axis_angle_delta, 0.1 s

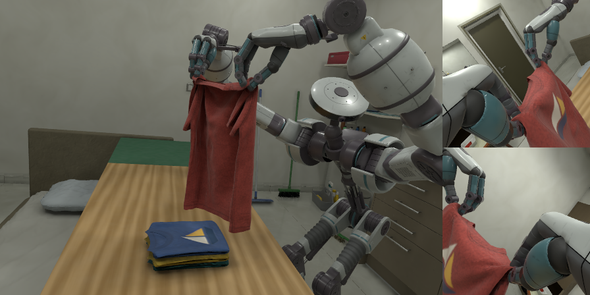R 864 -14 552, 38 34 -86, 64 58 51, 0, tips 21 50 154, 25 70 155, 7 55 152. L 837 208 548, 23 -29 -93, -57 73 -37, 0, tips 20 -49 153, 27 -70 154, 5 -67 155. Base. Camera 1319 824 551, -55 -80 -22, -83 54 11

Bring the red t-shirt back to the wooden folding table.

right position: 0.0 -0.1 0.0; thumb: 0.5 3.7 -1.7; index: 0.4 -2.5 -1.1; middle: -0.1 -0.6 -0.3
left position: 0.0 0.0 0.0; rotation: 0.05 0.02 1.00 0.2; thumb: 0.6 -3.6 -1.7; index: 0.2 2.2 -1.0; middle: 0.1 1.2 -0.7
base: -0.3 -1.0 0.3
